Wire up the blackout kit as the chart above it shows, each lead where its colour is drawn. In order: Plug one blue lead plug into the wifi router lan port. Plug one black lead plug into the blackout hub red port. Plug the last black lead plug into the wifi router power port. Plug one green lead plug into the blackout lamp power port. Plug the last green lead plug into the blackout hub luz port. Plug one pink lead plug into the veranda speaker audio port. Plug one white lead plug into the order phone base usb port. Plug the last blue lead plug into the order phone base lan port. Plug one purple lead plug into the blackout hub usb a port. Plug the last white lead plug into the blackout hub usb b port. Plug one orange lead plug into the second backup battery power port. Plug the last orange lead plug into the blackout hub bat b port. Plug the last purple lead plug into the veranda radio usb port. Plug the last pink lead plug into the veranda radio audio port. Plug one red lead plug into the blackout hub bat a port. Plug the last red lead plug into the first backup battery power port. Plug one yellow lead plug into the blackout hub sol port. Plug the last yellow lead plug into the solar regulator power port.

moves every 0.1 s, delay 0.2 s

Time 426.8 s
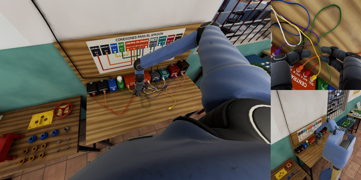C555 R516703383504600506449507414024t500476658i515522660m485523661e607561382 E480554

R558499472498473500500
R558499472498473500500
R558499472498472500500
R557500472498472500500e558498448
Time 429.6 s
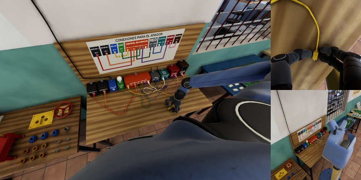C555 R588724350498600498563499422024t500476658i515522660m485523660e669566327 E480554

hold
Ri500501501
Rt500500501
Rt500504501i500497502m500496501
Ri500496501m500495500
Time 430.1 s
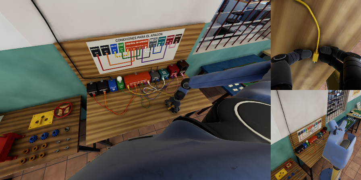C555 R588724350498600498563499422024t500476658i515522659m485522660e669567327 E480554

Rt500504500m500495500
Rt500503500i500496501m500495500
Rt500503500i500496501m500495500
Rt500503501i500496501m500495500
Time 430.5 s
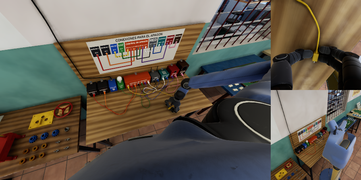C555 R588724350498600498563499422014t500481658i515517659m485516660e669567327 E480554

Rt500498501i500496501m500501500
Ri500496501
Ri500496501
Ri500496501
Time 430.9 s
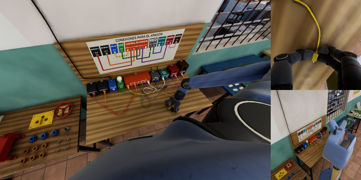C555 R588724350498600498563499422011t500481658i515514659m485516660e669567327 E480554

R499501500i500496501
Ri500496501
Rt500502500i500500501m500499500
Rt500506498i500497499m500495498
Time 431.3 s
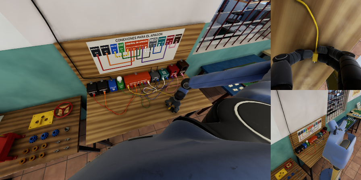C555 R588724350498600498563499422011t500480658i515510659m485516660e669567327 E480554

Rt500510496i500494497m500492497
Rt500511495i500492496m500491496
hold
hold
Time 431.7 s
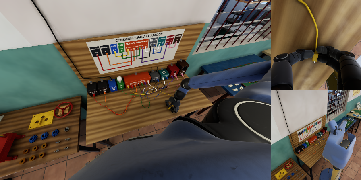C555 R588724350498600498563499422008t500483658i515510659m485515660e669567327 E480554

R499490499
R497478500t500510495m500491496
R486465501500504500500
R473460503500509500500
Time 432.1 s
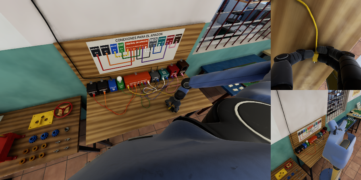C555 R587720350498600498563500422007t500483658i515510659m485515660e670565325 E480554

R457466508500514499500
R445479511499518499500
R438490512499520499500e459509557
R437497512499521499500e453509559
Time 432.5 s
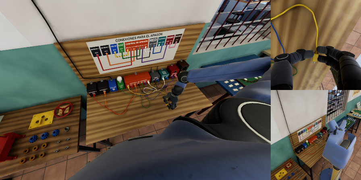C555 R571707354498600499547500412007t500483658i515510659m485515660e664566335 E480554

R438499511499521499500e449511555
R439499511499521499500e447512550
R439499510499521499500e445512546
R438500511499521499500e446511542
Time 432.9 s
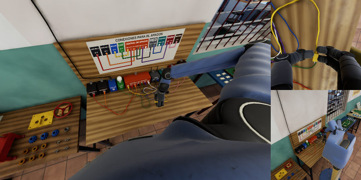C555 R541706359499600498513498401007t500483658i515510659m485515660e642570359 E480554

R438500512500521500500e445509537
R438499512500521500500
R438499511499521500500
R439500511499521500500
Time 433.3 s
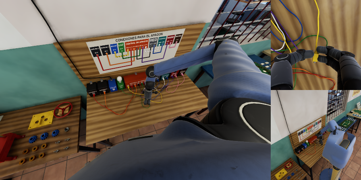C555 R518707364499600498485497401007t500483658i515510659m485515660e616575377 E480554

R438500511500521500500
R439500512500521500500e445510518
R440499512500521500500e446506516
R438499512500521500500
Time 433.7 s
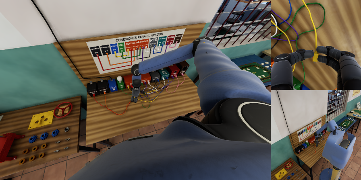C555 R493707369498600497455496411007t500483658i515510659m485515660e592580386 E480554

R438499511500521501500
R439500511500521501500
R439500511500521501500
R440501512500521501500e449510502
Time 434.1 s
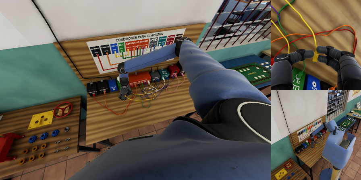C555 R466707375497600497429495429007t500483658i515510659m485515660e569584391 E480554

R445506519499521501500
R454511525499521502500
R472515525500518502500
R487514522501513502500
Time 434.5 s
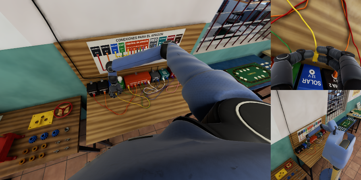C555 R442712385495600495409493458007t500483658i515510659m485515660e550589391 E480554

R497508513501506502500
R501502504
Rt500509496i500493497m500492497
Rt500507497i500494498m500493498
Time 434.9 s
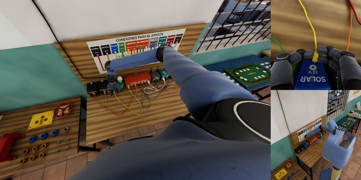C555 R440715390493600496406492466007t500483658i515510659m485515660e547593390 E480554

Rm500493497
hold
R500500498i500493497
R500500498500501500500
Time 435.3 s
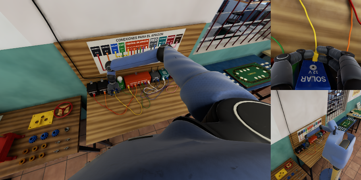C555 R440715390492600497406492466008t500483658i515511660m485515660e548593390 E480554

hold
hold
R499498503501500498500
R498498507
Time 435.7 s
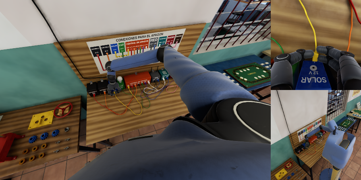C555 R440715389492600497406492466008t500483658i515510660m485515660e548593390 E480554

R497498507501500498500
R498498506
R498498504
R498498504
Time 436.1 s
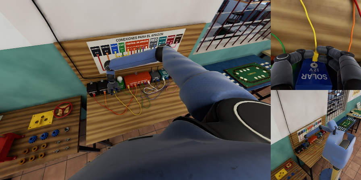C555 R439715393495600498406494466008t500483658i515510660m485515660e545592390 E480554

R498499504
R498499504
R498499504
R498498505t500509495i500493496m500492496e496496501
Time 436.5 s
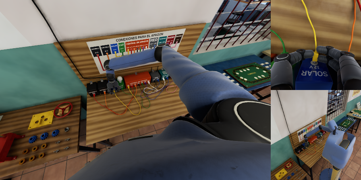C555 R439715395495600498406495466008t500483658i515510660m485515660e544592390 E480554

R498498506t500510495i500492496m500491496
R497498507t500511494i500491495m500490495
R497498508
R497498508
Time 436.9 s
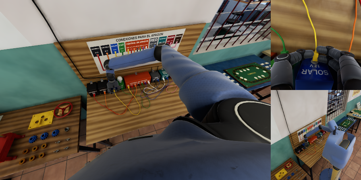C555 R438715397495600498406495466007t500483658i515510660m485515660e543591391 E480554

R497498505
hold
hold
R499497501
R500497497
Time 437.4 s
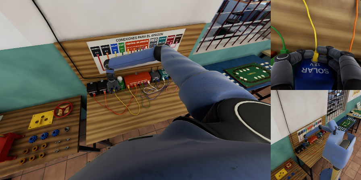C555 R438715397495600498406495466007t500483658i515510660m485515660e542591391 E480554

R500498497
hold
hold
Rt500509495i500492496m500491496
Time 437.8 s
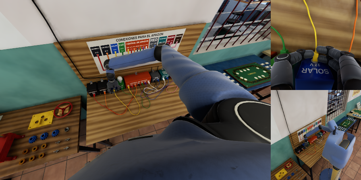C555 R439715396495600498406495466007t500483658i515510660m485515660e543591390 E480554

Ri500493496
Rt500504497i500499498m500497497
Rt500493501i500511500m500507499
Rt500486501i500518500m500511499
Rt500485502i500518501m500513500
Rm500510501
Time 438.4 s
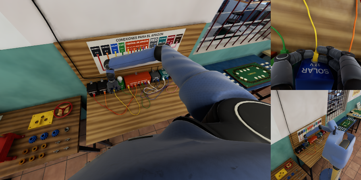C555 R438715396495600498406495466021t500477659i515519660m485521659e543591390 E480554

Rt500496500
hold
Rt500501499
hold
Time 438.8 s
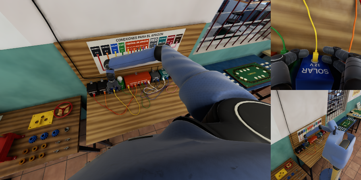C555 R438715396495600498406495466041t500467659i515530660m485530660e543591390 E480554

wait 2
R500496498
R501488495
R503478489
R506468477501500498500e505484504
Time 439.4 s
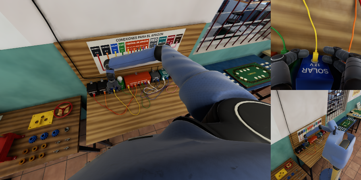C555 R439713395495600498406495466040t500468659i515530661m485530660e544590390 E480554

R509463466501501497500e499467507
R509458461501501497500e500461508
R509456461500501498500e502471505
R510455461499502498500e506476504
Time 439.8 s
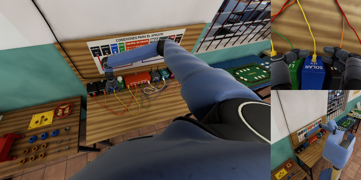C555 R443696382497600500405497467040t500468659i515530661m485530660e546578393 E480554

R511454462499502498500
R511455463
R510455463499501498500e498473502
R510462459499501498500e490459502
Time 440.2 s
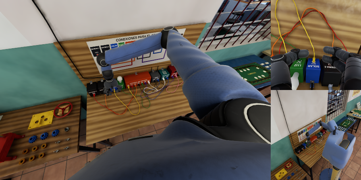C555 R447676366498600501405498470040t500468659i515530661m485530660e548567395 E480554

R510471458499502498500
R509486464
R508500472
R504504484
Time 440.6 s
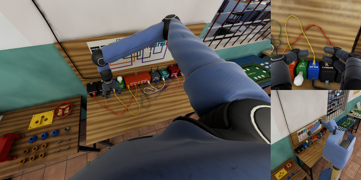C555 R451667352499600501404499472040t500468659i515530661m485530660e546556396 E480554

Re484451498
R499499498500500499500
Re487449498
hold
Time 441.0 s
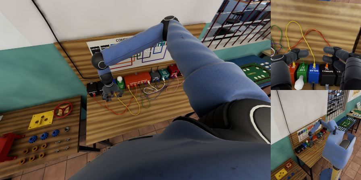C555 R452669348500600500404500472040t500468659i515530661m485530660e544557395 E480554

hold
hold
hold
hold
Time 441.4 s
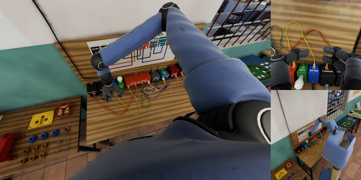C555 R453668348500600500404500472040t500468659i515530661m485530660e541544395 E480554

hold
hold
hold
hold
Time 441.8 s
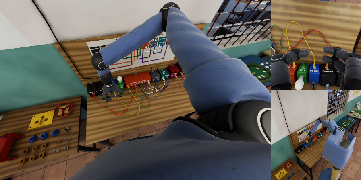C555 R452668348500600500404500472040t500468659i515530661m485530660e541545395 E480554

hold
hold
hold
hold
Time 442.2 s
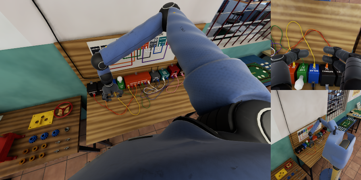C555 R452668348500600500404500472040t500468659i515530661m485530660e541545395 E480554

hold
hold
hold
hold
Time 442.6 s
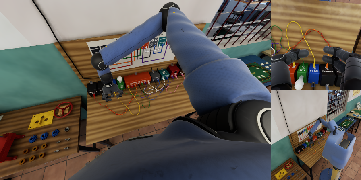C555 R452668348500600500404500472040t500468659i515530661m485530660e541545395 E480554

done
